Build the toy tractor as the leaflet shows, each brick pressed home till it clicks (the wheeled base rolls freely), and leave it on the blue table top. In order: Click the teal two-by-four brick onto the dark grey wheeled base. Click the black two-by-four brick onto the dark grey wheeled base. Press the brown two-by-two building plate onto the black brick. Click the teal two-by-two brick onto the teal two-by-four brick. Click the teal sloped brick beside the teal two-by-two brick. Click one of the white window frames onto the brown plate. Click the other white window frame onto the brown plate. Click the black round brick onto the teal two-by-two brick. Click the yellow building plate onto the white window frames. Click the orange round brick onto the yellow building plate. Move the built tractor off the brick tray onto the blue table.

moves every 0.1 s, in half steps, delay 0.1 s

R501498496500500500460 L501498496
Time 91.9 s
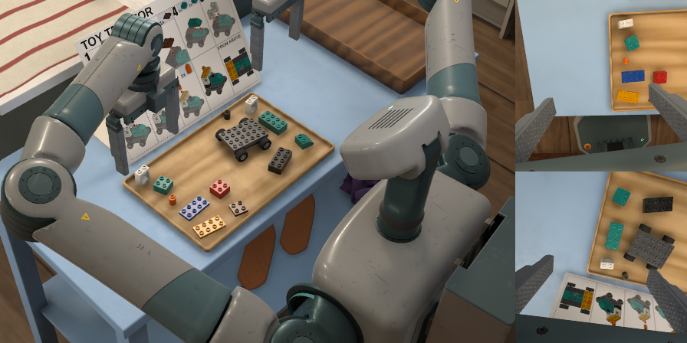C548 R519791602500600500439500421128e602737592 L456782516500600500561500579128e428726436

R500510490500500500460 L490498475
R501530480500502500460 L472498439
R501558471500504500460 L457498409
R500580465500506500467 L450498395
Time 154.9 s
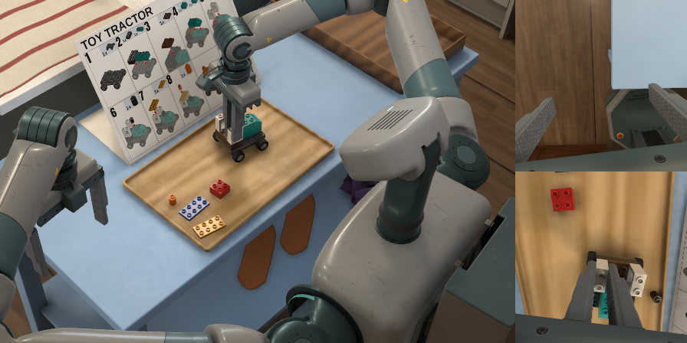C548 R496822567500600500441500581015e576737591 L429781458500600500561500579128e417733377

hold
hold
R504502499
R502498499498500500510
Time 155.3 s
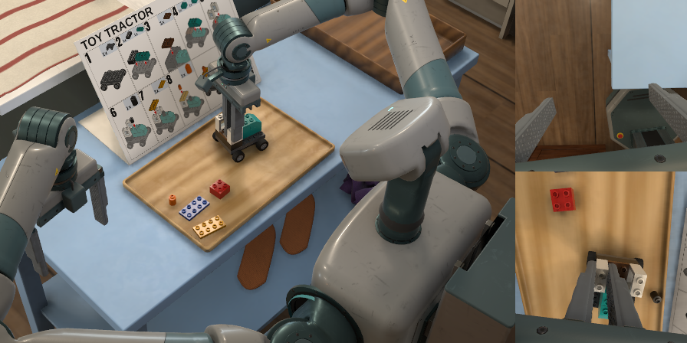C548 R496822566500600500441500581015e576737591 L429781458500600500561500579128e417733377

R502496499498500500507
hold
hold
R502492499
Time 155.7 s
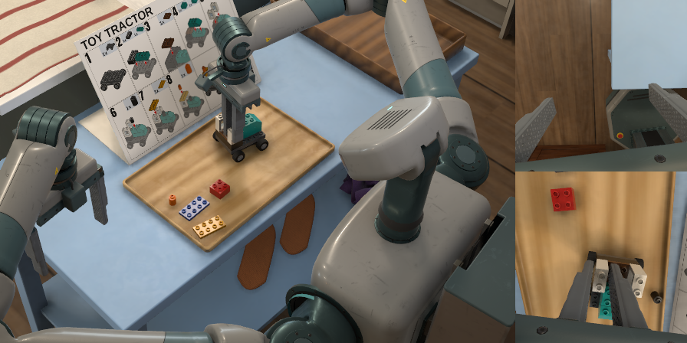C548 R496822567501600500441501581022e576737591 L429781459500600500561500579128e417733377

R502474500
R502450500
R502430499
R501424504500502500500e504464491
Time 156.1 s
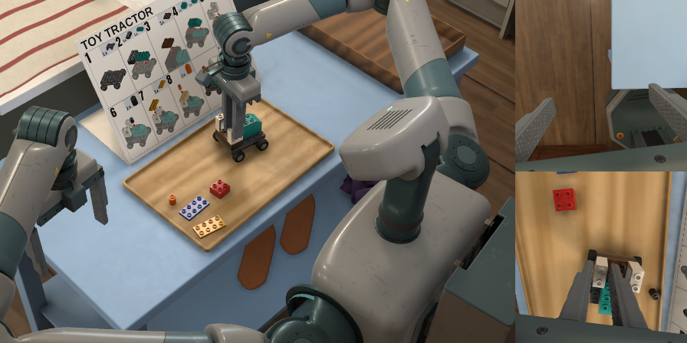C548 R496818567500600499441501581022e577736591 L429781459500600500561500579128e417733377

R496440532500514500500e504472493
R492464566500526500500
R492500591500536500500
R492530599500538500504
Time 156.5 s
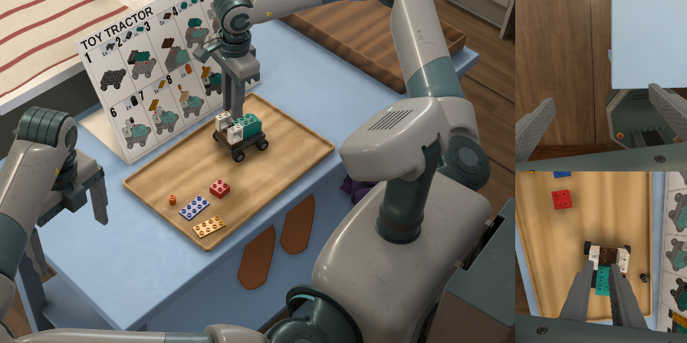C548 R495807572500600499448501585022e579731590 L429781458500600500561500579128e417733377

R491556597502538500500
R490570590502538500500
R494576575502536500500
R494578558502534500500e478536505
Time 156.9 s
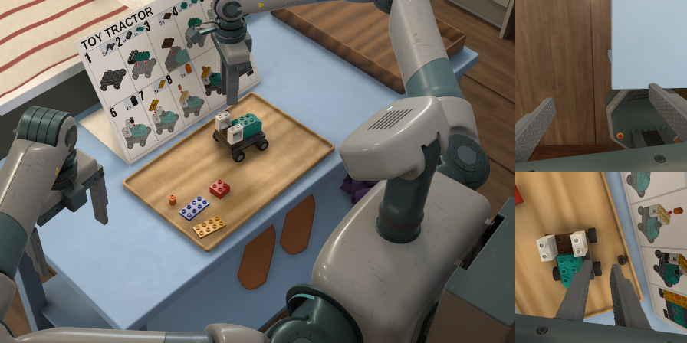C548 R493815590500600499470501595026e578737591 L429781459500600500561500579128e417733377

R497568536502526500500
R498550518502520500500
R500526506
R502510500
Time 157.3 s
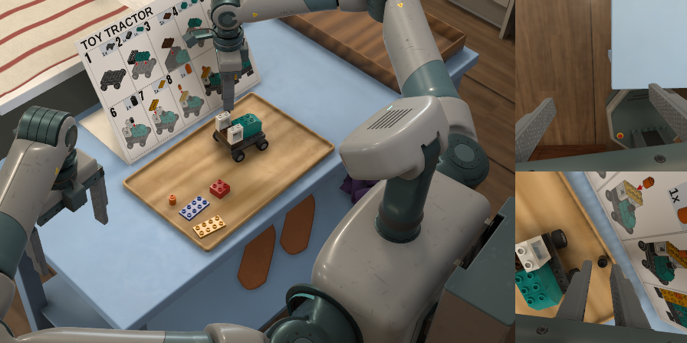C548 R492828598500600499488501599026e575742592 L429781459500600500561500579128e417733377

hold
R500498498502500500500
hold
R500498498
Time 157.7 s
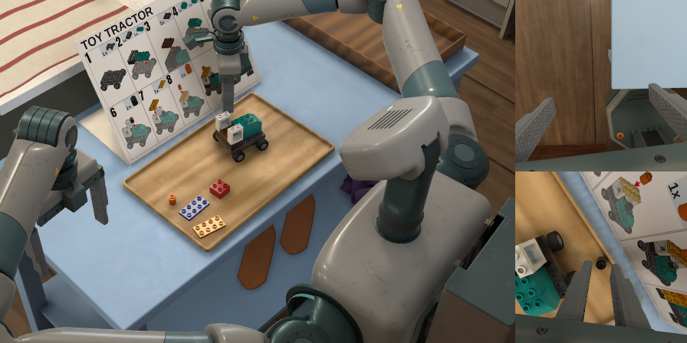C548 R492830598500600500490501599026e575743592 L429781459500600500561500579128e417733377

R502502499
R502518499
R502534499
R500534498
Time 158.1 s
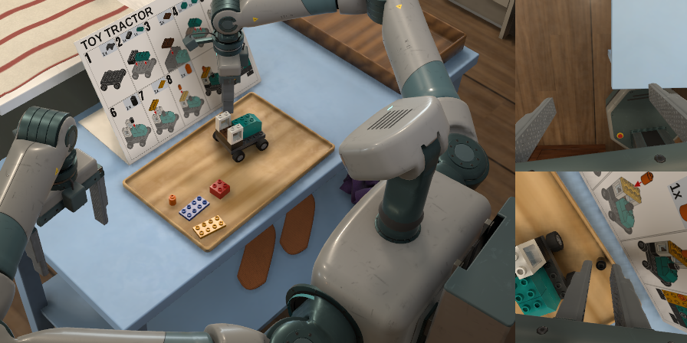C548 R492831598500600500490500599026e575743592 L429781458500600500561500579128e417733377

R500522498
hold
hold
hold
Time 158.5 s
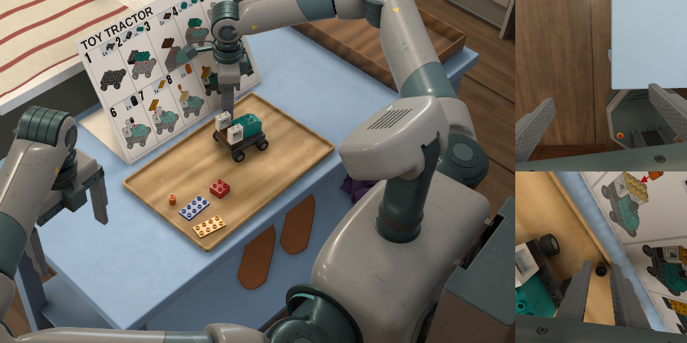C548 R492836598500600500490500599026e575746592 L429781459500600500561500579128e417733377

R500498500500500500474
hold
hold
R502498499
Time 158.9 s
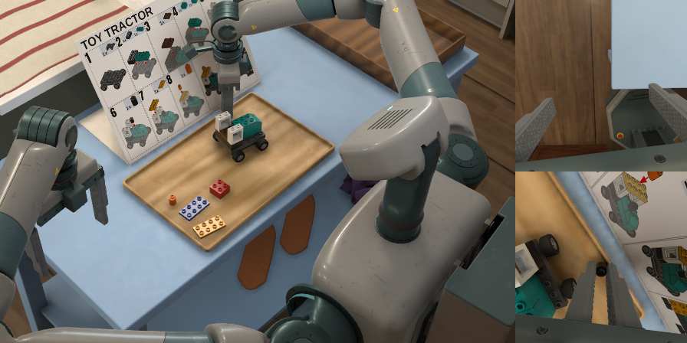C548 R492836598500600500490500599014e574746592 L429781459500600500561500579128e417733377

R502494499
R502474499
R503450495
R512428476
R524418452
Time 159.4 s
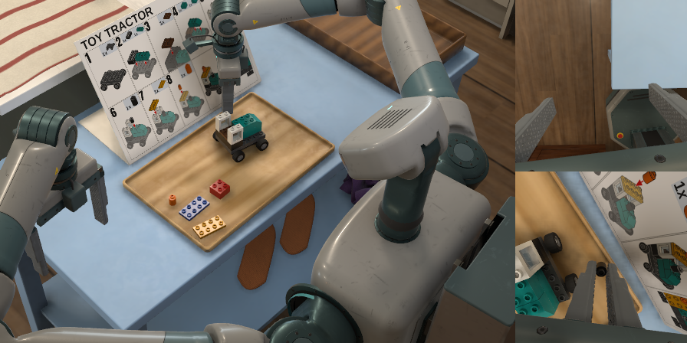C548 R492830598500600500490500599014e575744592 L429781459500600500561500579128e417733377

R533416434e534452494
R537422425
R539432425
R537446427
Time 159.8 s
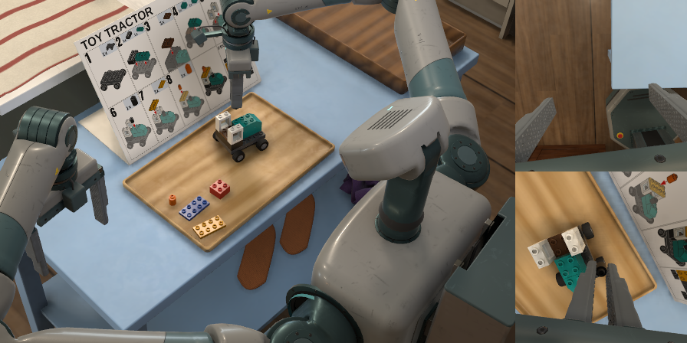C548 R498816587500600501490499599014e582736591 L429781458500600500561500579128e417733377

R529468441
R521488458
R512500476
hold
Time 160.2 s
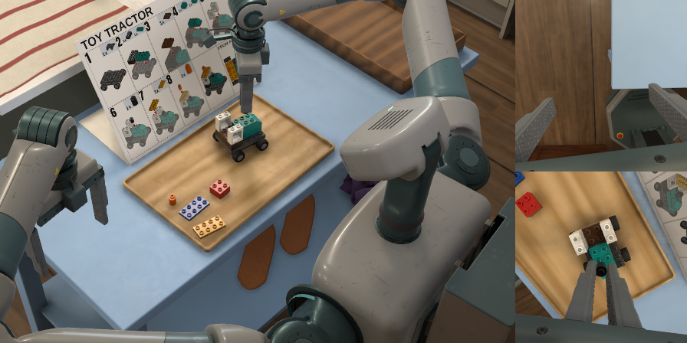C548 R503811577500600500490500599014e586733591 L429781458500600500561500579128e417733377

hold
hold
R502516499
R502532499
R502532500
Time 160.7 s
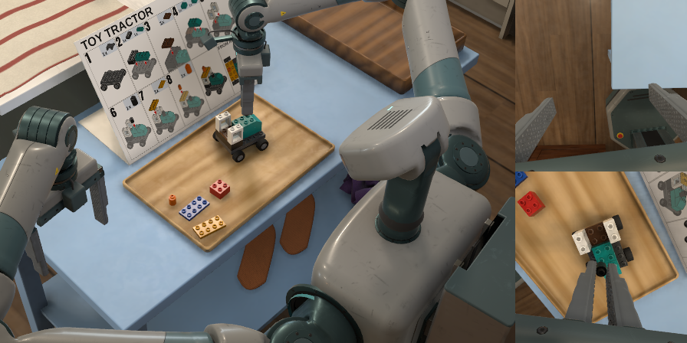C548 R503811576500600500490500599014e586733591 L429781459500600500561500579128e417733377

R500520500
R500508498
R502506499
R502504499
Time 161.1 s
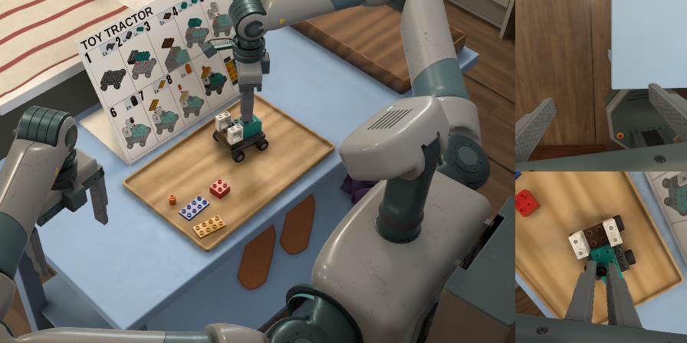C548 R503816576501600500490500599014e586735592 L429781459500600500561500579128e417733377

R502504499
R500506498
R500510498e492502500
R500514500e492502500
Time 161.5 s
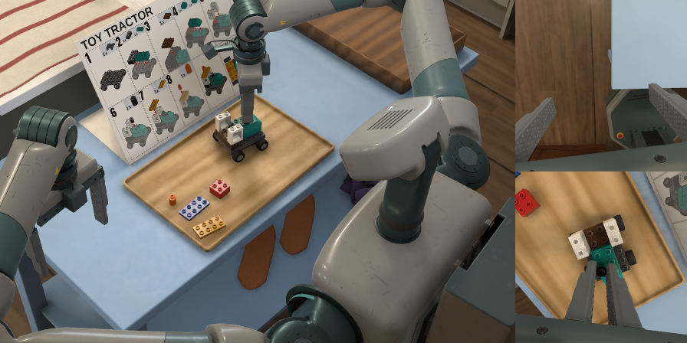C548 R503817576500600500490500599014e586736592 L429781458500600500561500579128e417733377

R502516500
hold
hold
hold
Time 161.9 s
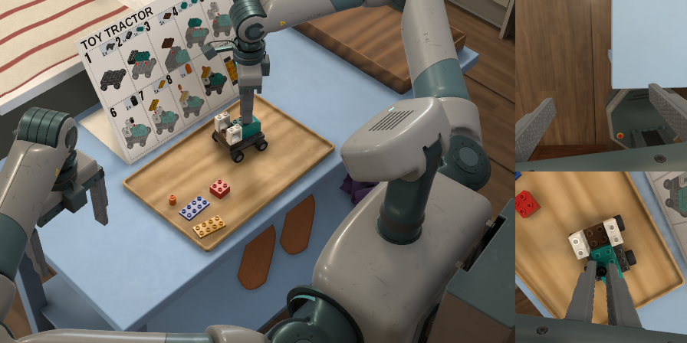C548 R503817576500600500490500599014e586735592 L429781458500600500561500579128e417733377

R504510501
R504502501
R504498501
R502492500
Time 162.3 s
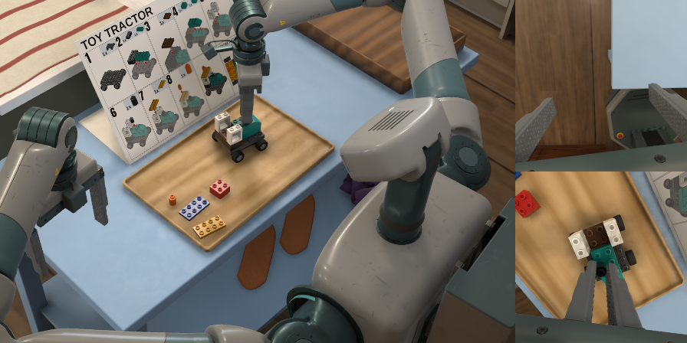C548 R503817576500600500490500599014e586735592 L429781458500600500561500579128e417733377

hold
R499494498
hold
R499502498
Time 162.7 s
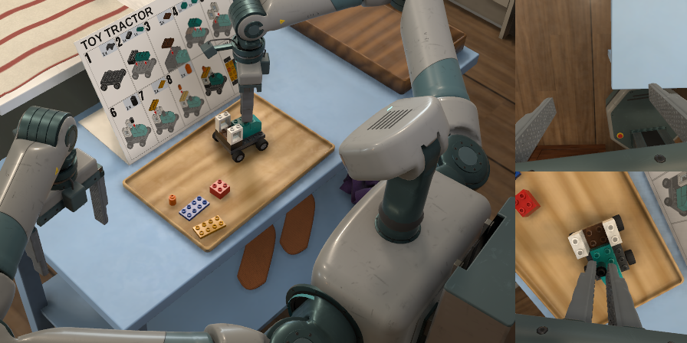C548 R503816576501600500490500599014e586735591 L429781459500600500561500579128e417733377

R500504498
R502504499
R502506499
R502510499
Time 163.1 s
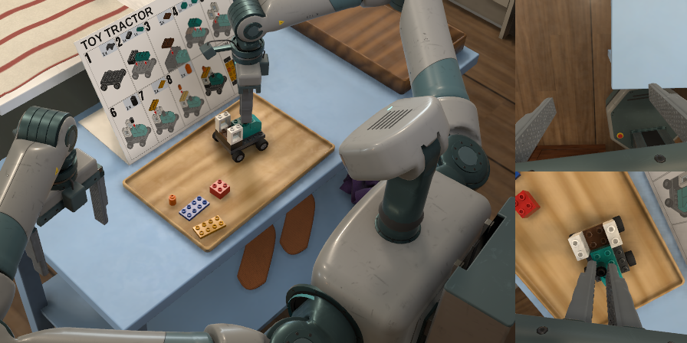C548 R503817576500600500490500599014e585735592 L429781459500600500561500579128e417733377

R502514499
R502516499
hold
hold
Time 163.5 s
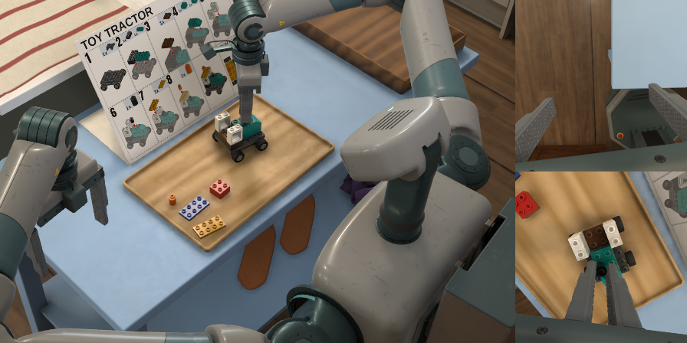C548 R503817576500600500490500599014e585735592 L429781458500600500561500579128e417733377

hold
R504508499
R504502499
R504496499
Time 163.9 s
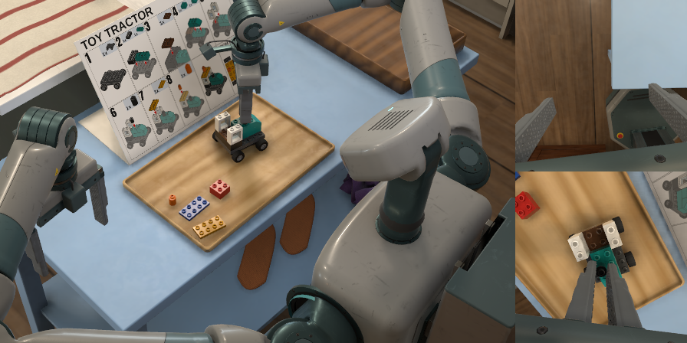C548 R503817576500600500490500599014e585735592 L429781458500600500561500579128e417733377

R504492499
hold
R503492497
R503498497
